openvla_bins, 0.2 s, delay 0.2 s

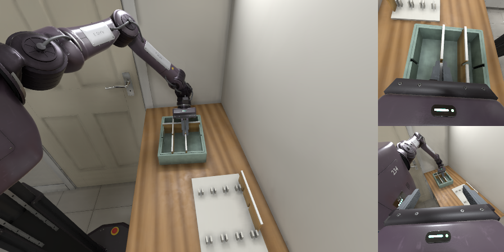R -235 76 104, 29 -28 92, 95 18 -24, 110. L -17 36 838, 5 100 -3, -100 5 -2, 5. Base. Camera 635, -2 -76 -64

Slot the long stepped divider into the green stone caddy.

128 128 128 128 128 128 255 128 128 128 128 128 128 61 128 128 128
